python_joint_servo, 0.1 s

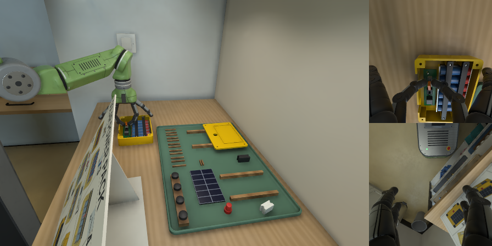R joints -20 -43 89 73 105 165 35, 377 -91 962, 0 0 -100, 0 100 0, 126, tips 18 -74 147, 18 74 147, -18 74 147, -18 -74 147. L joints 86 -43 74 68 137 123 -77, 99 512 830, -1 1 -100, 62 78 0, 126, tips 19 101 130, 18 -104 128, -18 -14 144, -18 9 144. Torso joints 730. Base. Camera 726 86 1237, -53 69 -49, 78 63 5
right.servo_j([-0.343, -0.758, 1.548, 1.274, 1.831, 2.878, 0.603])
right.gripper.move(0.126)
right.move_thumb(0.018, -0.074, 0.147)
right.move_index(0.018, 0.074, 0.147)
right.move_middle(-0.018, 0.074, 0.147)
right.move_ring(-0.018, -0.074, 0.147)
left.servo_j([1.504, -0.742, 1.293, 1.182, 2.389, 2.141, -1.349])
left.gripper.move(0.126)
left.move_thumb(0.019, 0.101, 0.130)
left.move_index(0.018, -0.104, 0.128)
left.move_middle(-0.018, -0.014, 0.144)
left.move_ring(-0.018, 0.009, 0.144)
torso.move(0.730)
base.move(0.000, 0.000, 0.000)

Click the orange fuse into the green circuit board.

left.move_thumb(0.019, 0.087, 0.140)
left.move_middle(-0.018, -0.016, 0.146)
left.move_ring(-0.018, 0.020, 0.143)
